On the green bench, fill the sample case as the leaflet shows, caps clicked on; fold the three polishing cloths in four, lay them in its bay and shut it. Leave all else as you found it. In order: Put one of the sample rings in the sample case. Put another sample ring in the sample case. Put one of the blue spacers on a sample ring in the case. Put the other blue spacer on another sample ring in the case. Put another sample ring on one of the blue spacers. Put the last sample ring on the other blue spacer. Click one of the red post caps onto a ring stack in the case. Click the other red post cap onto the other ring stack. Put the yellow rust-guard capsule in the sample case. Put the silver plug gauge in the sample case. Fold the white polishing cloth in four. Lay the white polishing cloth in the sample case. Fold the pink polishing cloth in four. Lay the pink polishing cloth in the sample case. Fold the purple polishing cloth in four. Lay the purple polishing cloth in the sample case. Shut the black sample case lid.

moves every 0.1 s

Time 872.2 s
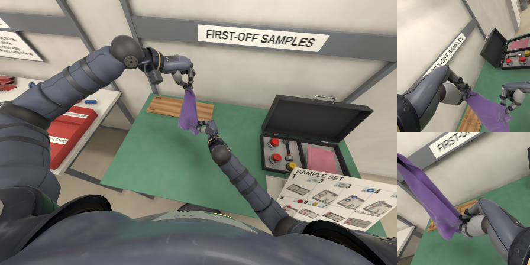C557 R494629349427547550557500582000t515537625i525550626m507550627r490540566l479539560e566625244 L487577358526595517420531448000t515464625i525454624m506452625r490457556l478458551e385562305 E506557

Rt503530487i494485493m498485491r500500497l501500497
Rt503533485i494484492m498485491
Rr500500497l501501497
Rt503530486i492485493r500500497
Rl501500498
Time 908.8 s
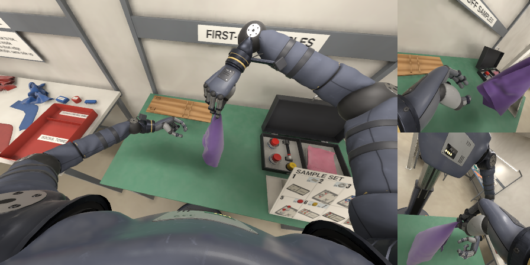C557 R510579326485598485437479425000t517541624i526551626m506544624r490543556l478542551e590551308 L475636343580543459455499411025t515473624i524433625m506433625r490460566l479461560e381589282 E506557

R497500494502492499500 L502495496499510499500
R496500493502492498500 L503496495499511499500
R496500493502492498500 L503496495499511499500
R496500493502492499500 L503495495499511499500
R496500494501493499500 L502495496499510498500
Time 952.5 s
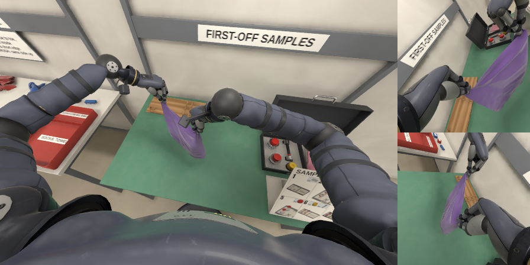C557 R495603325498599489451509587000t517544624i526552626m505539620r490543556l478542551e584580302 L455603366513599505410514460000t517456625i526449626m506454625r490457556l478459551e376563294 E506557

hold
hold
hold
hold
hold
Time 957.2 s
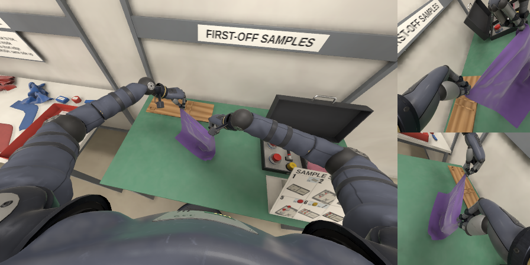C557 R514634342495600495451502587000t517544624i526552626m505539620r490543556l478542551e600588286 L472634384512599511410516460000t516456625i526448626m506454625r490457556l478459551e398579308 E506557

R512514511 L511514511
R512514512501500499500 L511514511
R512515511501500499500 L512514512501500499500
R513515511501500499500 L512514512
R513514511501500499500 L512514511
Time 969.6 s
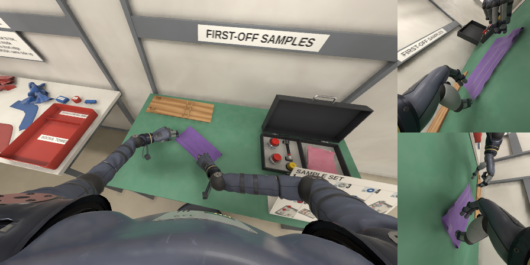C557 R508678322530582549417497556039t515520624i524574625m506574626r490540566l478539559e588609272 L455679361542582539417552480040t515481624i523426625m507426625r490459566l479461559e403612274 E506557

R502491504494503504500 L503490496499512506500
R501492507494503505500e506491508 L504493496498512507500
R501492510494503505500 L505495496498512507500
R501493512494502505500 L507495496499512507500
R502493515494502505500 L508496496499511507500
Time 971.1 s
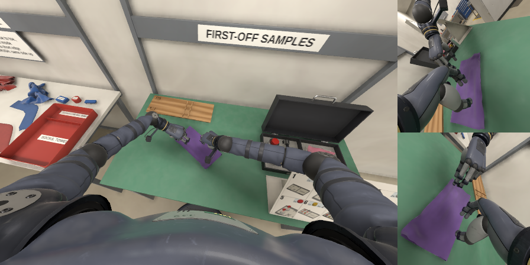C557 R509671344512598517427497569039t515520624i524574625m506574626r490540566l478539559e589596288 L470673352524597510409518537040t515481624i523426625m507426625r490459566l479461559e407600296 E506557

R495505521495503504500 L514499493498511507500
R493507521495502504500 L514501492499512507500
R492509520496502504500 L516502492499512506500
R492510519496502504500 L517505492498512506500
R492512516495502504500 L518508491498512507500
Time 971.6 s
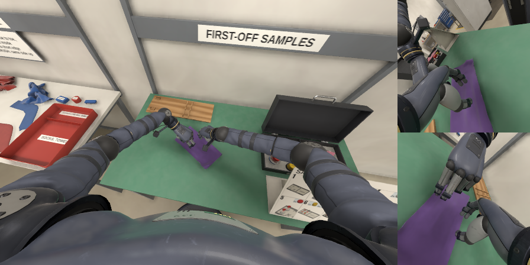C557 R505675356504600506431498572039t515520624i524574625m506574626r490540566l478539559e580594295 L479674347512599502419508557040t515481624i523426625m507426625r490459566l479461559e416599303 E506557

R493513515496502504500 L517511491499512507500
R494515512496502504500 L514514491499511507500
R496516507 L510515494499509505500
R497515504 L506516496499506504500
R498513501 L503516497
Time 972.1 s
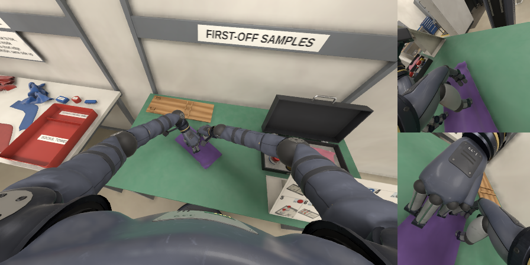C557 R502683361499600500433499574039t515520624i524574625m506574626r490540566l478539559e570595298 L485682343501600499430501571040t515481624i523426625m507426625r490459566l479461559e431599306 E506557

R499509500 L502513498
L501508499
R500501500
L500500500
hold
hold
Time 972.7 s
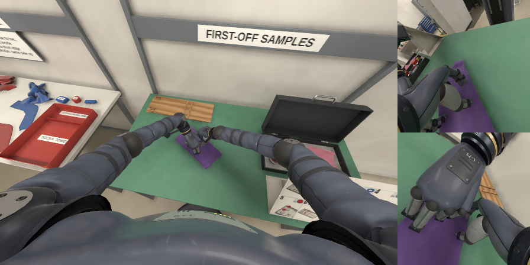C557 R501686361499600501433499574039t515520624i524574625m506574626r490540566l478539559e568596298 L485686343500600499430501571040t515481624i523426625m507426625r490459566l479461559e435600306 E506557

R500501500 L500501500
R500504500 L500504500
R500507500 L501507500
R500507500 L501508500
R501505501 L501507500
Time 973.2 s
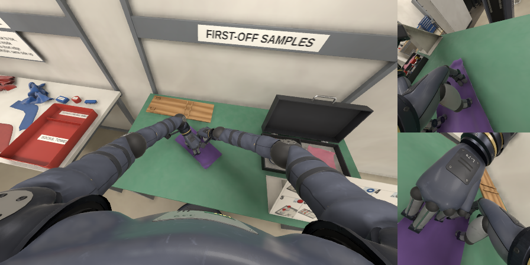C557 R501688361499600501433499574039t515519624i524574625m506574625r490540566l478539559e567596297 L485688343500600499430501571040t515481624i523426625m507426625r490459566l479461559e438600306 E506557

R500504500 L501507500
R500505500 L500507500
L500506500500501500500t499499500
R501504501 L500505500i501500500
L499504500t499498500
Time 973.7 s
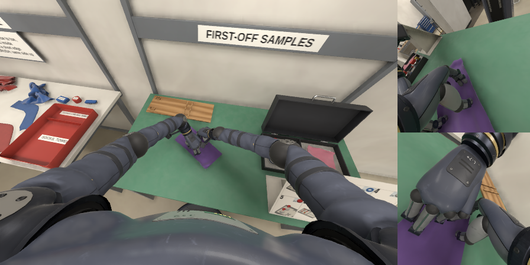C557 R501688362499600501433499574039t515519624i524574625m506574625r490540566l478539559e566596298 L486688344500600499430501572040t516481624i524426625m507426625r490459566l479461559e439600307 E506557

Rt501500500 L499504500
hold
Ri500501500m501501500
R501503500t501501501 Lt498498500i500499501
hold
Rm500501500
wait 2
Rt500506499i500495500m500495500 Lt500495500i500506500m500504501
hold
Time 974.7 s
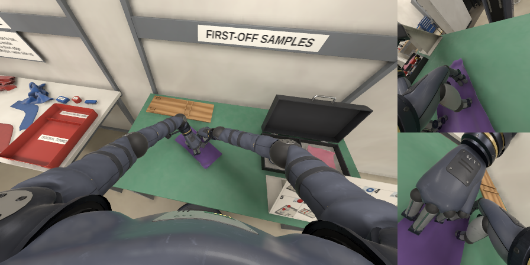C557 R501688362500600501433499574039t515520625i524574625m507574625r490540566l478539559e566596298 L486688344501600499430501572038t515480624i524427626m507427625r490459566l479461559e439600307 E506557

Li500507500m500505500
Rt500504500i500495500m500495500 Lt500495500i500507500m500506500
Rt500503500i500495500m500495500 Li500507500m500506500
Rt500503500 Lt500495500i500507500m500505500
Rt500504500i500495500m500495500 Lt501495500i499507500m500506500
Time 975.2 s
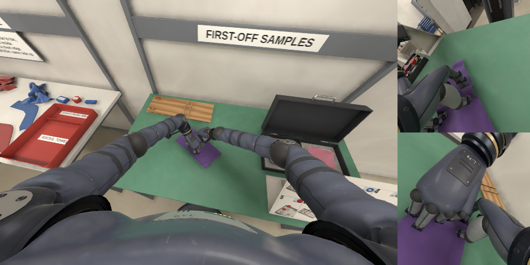C557 R501688362499600501433499574026t515525624i524566625m507566625r490540566l478539559e566596298 L486688344501600499430501572023t514474625i524437626m507436626r490459566l479461559e439600307 E506557

R500504500t500504500i500495500m500495500 Lt501495500i499507500m500506500
Rt500504500i500495500m500495500 Lt500495500i500507500m500506500
Rt500505500i500495500m500495500 Lt500495500i500507500m500506500
Rt500505500i500495500m500495500 Lt500494500i500507500m500506500
Rt500505500i500495500m500495500 Lt500493499i500503499m500506499
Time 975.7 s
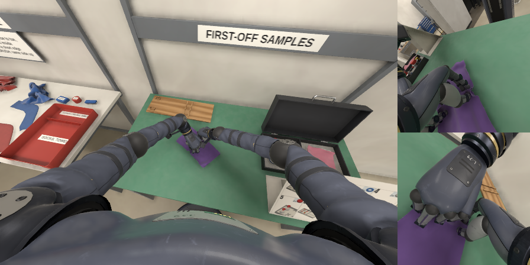C557 R501688362499600501433499574015t515529624i524560626m507559625r490540566l478539559e566596298 L486688344501600499430501572010t514469625i524445626m507443626r490459566l479461559e439600307 E506557

Rt500505500i500494500m500495500 Lt501493499m500506499
Rt500505500i500494500m499495500 Lt501493499i500499499m500506499
R501504500t500505500i500494500m499495500 Lt501499500m500506500
Rt500506500i500494499m500495500 Lt501498499i500501500m499502499
Rt500507500i500494499m500494500 L498505500t502487496i498507498m499506496r500500499l500500499
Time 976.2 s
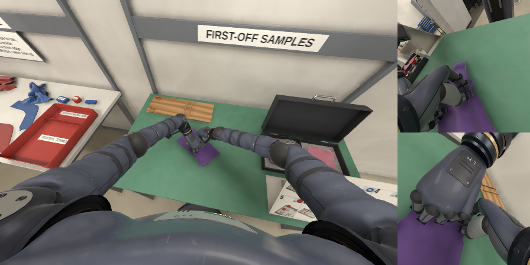C557 R501688362499600501433499574003t515534625i524552626m506552626r490540566l478539559e566596298 L486688344501600499430501572003t514466625i524446625m507449626r490459566l479461559e439600307 E506557

Rt500504499i499496499m500496499 Lt503476491i497512496m498510494r500500497l500500497
Rt501515495i497492497m499493496r500500499l501500499 Lt504469487i496514494m498514492
R502504500t503527490i495487495m498488493r500500497l501501498 Lr500500497
Rt504534485i494484492m498485491l501501497 Li497514494r500500497l501499498
Ri495484493r500500497 Ll501499498
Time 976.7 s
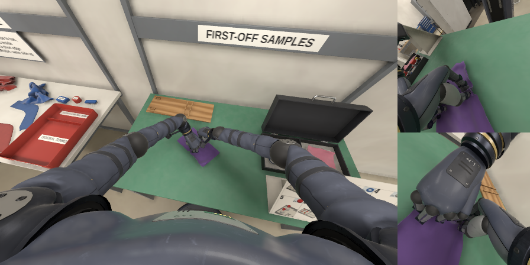C557 R501688362499600501432499574000t515536625i524550626m503548625r490540564l479540557e566596298 L486688344501600499430501572001t514464624i522448625m509449625r490459562l479460556e439600307 E506557

R502505500r500500497l500500498 Lr500500497l501499498
R501505500l500500498 Lr500500497l500500498
Rr500500497l500500498 Lt504469487m496515492l500500498
R501504500l500501498 Lr500499497l500500498
Rr500501497l500501498 Ll500499498
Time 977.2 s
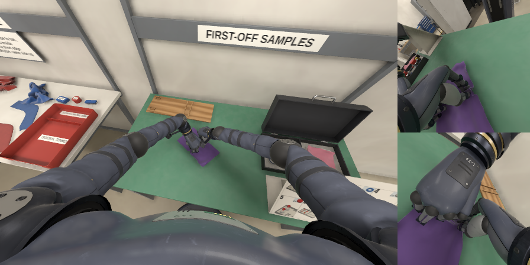C557 R501687362499600501432499574000t516537625i523549625m506548625r490540560l479540554e566596298 L486688344501600499430501572001t515464625i524448625m507448626r490459558l479460553e439600307 E506557

Rl500501498 L498506500
Rr500501498l500501498 Lr499499499
Rr500501498l500501498 L498505500l500499499
R501504500 Lr499499499
Rr499501499 Lr500499499
Rr499502499
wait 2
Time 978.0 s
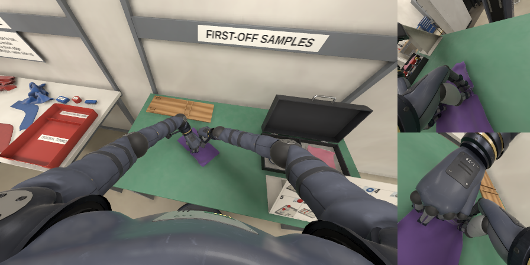C557 R501687362499600501432499574000t515537625i523549625m506548625r490543556l478542551e566596298 L486688344501600499430501572001t514464625i524448626m506448626r490457556l478458551e439600307 E506557

hold
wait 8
R502500500 L498501500
R502497500 L498498500
R501493500500501500500 L498493500
R501488500t503531486 L499488500
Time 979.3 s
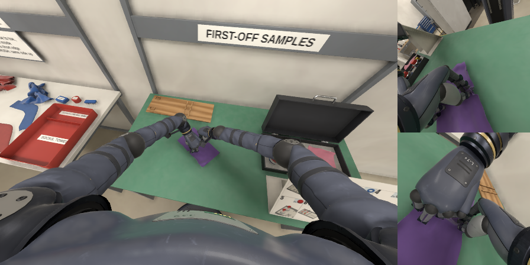C557 R502685361499600501433499574000t515537625i523548625m506548625r490543556l478542551e568596297 L486686343500600499430501572001t514464625i524448626m506448626r490457556l478458551e436600306 E506557

R501485499 L499485499499500499500
R501483499 L499483499
R501483500500500501500 L499483500
R501484500 L499484501
R501484500 L499484501
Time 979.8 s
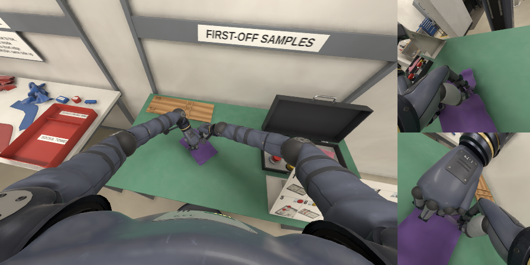C557 R502676361498600501433498574000t516537625i523548625m506548625r490543556l478542551e574593297 L485677343501600498430502572001t514464625i524448626m506448626r490457556l478458551e429599306 E506557

R500483500 L500483500
R501483500501500500500 L500483500499499499500
R501484500 L500484499
R501486499 L499486499
R501489500 L499488500
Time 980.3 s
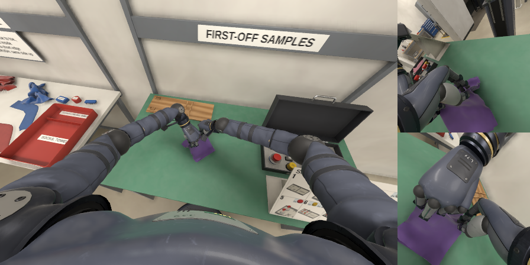C557 R502668361498600502433497574000t516537625i523549625m506548625r490543556l478542551e579591298 L485669344502600498430503571001t514464625i524448626m506448626r490457556l478458551e424597307 E506557

R501492501500500501500 L499491500
R500493501 L499494500
L500497500
hold
hold
hold
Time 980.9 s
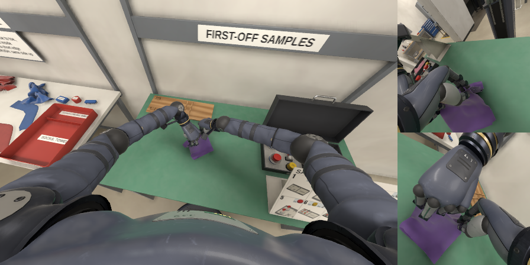C557 R502666361497600502433497574000t515537625i523548625m506548625r490543556l478542551e580589298 L485666344502600497430503571001t514464625i524448626m506448626r490457556l478458551e423596307 E506557

R500493500 L499492500
R500485499e507491503 L499484500499500499500
R500476499501500500500 L500476500e490491504
R500472500502499501500 L500470499499501499500e489489505
R500466500 L500465499499501498500e488489505
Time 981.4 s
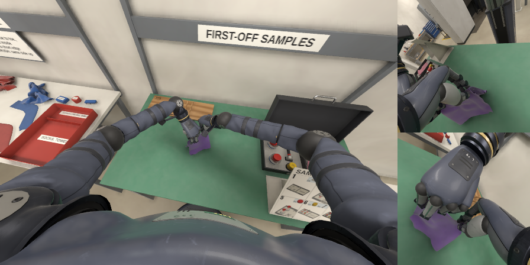C557 R502656361497600504433495574000t515537625i523548625m506548625r490543556l478542551e584585299 L485657344503600497430505572001t514464625i524448626m506448626r490457556l478458551e419593309 E506557

R500464499501499501500 L501462499498499498500
R500462499502496501500 L501461499498495498500
R500462498502492502500 L502461496498492498500i496515493
R500462497501489502500 L504461493498490498500
R500462495501489502500 L506462491498489498500i494514494m499516491
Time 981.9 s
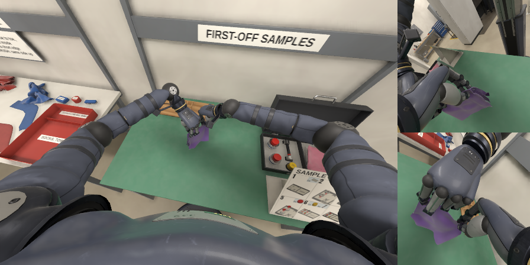C557 R502638361494600506427491568000t515537625i523548625m506548625r490543556l478542551e591575301 L486638342507600495425509565000t514464625i527449625m506448626r490457556l478458551e411588309 E506557

R500462494501489502500 L507463489499489498500i492512495
R500462494501489502500e510476503 L509463488499490498500
R500462494501489502500e509476503 L509464487498490498500i496515493
R499463493501488502500 L509464488498489498500i497516493e488490500
R499463493501488502500 L508463488498489498500
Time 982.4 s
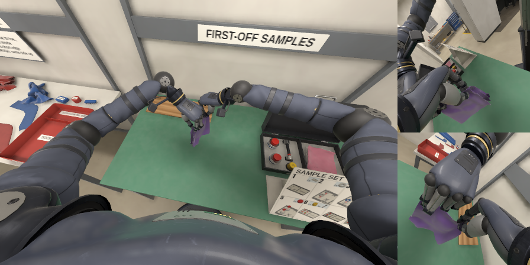C557 R502616358489599507414487550000t515537625i523548625m506548625r490543556l478542551e596564302 L491616336512599494413513547001t512464625i520448626m506449626r490457556l478458551e404584308 E506557

R499462493500489502500 L507463489499489498500t506469486
R499462493500489502500 L508463490499488497500i495513494
R500463493501489502500 L508463490499488497500t505468486
R500463493501489502500 L508462490499488498500
R499463493500489503500 L509464490499488498500m498516491
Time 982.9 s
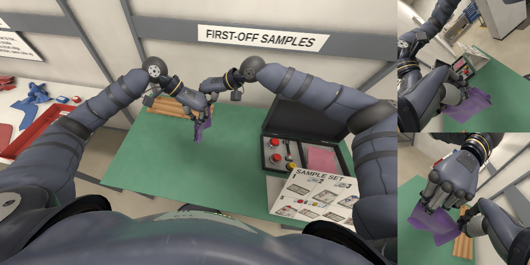C557 R502595354484598506407483531000t515538625i523548625m506548625r490543556l478542551e599557302 L496595330517598496405518526000t513464625i525450625m506448626r490457556l478458551e400579308 E506557

R499468493500490502500 L508468491499489498500
R499473494500492502500e499491502 L506473492499491498500
R499479496500494501500e499491502 L504479494500493498500i495513494
R500486497500496501500e500493501 L504485496500495498500
R500493498500498501500e499498501
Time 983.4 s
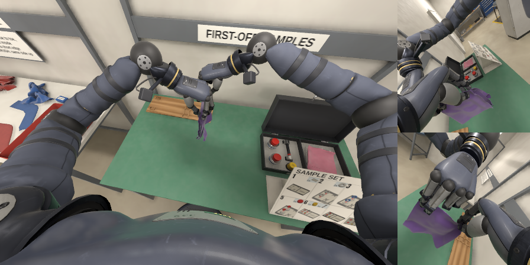C557 R501582351480598504404480518000t515538625i523548625m506548625r490543556l478542551e599552303 L499582327521598498403521511000t513465625i527452625m508448627r490457556l478458551e399575310 E506557

L501498500i493511495
L500500500
R500500501
Lt506468486i495513494
hold
